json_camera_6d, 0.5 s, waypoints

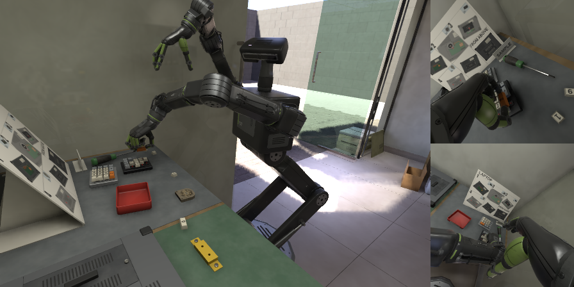R -145 -270 822, -4 93 37, -93 10 -35, 96, tips 15 -12 123, 21 106 124, 4 106 125, -13 107 122, -28 104 102. L -308 28 970, -4 93 37, 89 -14 44, 19, tips 17 -23 106, 17 -69 108, 7 -43 72, -10 -41 63, -21 -39 58. Base. Camera 456, 4 -93 -37
{"right": {"position": [-0.145, -0.270, 0.822], "rotation": [0.362, 0.356, -0.861, -0.931, 0.098, -0.351], "gripper": 0.096, "thumb": [0.015, -0.012, 0.123], "index": [0.021, 0.106, 0.124], "middle": [0.004, 0.106, 0.125], "ring": [-0.013, 0.107, 0.122], "little": [-0.028, 0.104, 0.102]}, "left": {"position": [-0.308, 0.028, 0.970], "rotation": [-0.455, -0.340, 0.823, 0.890, -0.137, 0.436], "gripper": 0.019, "thumb": [0.017, -0.023, 0.106], "index": [0.017, -0.069, 0.108], "middle": [0.007, -0.043, 0.072], "ring": [-0.010, -0.041, 0.063], "little": [-0.021, -0.039, 0.058]}, "base": [0.000, 0.000, 0.000]}

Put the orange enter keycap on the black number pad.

{"right": {"position": [-0.145, -0.270, 0.822], "rotation": [0.362, 0.357, -0.861, -0.931, 0.098, -0.351], "gripper": 0.096, "thumb": [0.015, -0.012, 0.123], "index": [0.021, 0.106, 0.124], "middle": [0.004, 0.106, 0.125], "ring": [-0.013, 0.107, 0.122], "little": [-0.028, 0.104, 0.102]}, "left": {"position": [-0.309, 0.052, 0.976], "rotation": [-0.455, -0.340, 0.823, 0.890, -0.137, 0.435], "gripper": 0.017, "thumb": [0.017, -0.023, 0.106], "index": [0.017, -0.068, 0.107], "middle": [0.007, -0.043, 0.072], "ring": [-0.010, -0.041, 0.063], "little": [-0.021, -0.039, 0.058]}, "base": [0.000, 0.000, 0.000]}
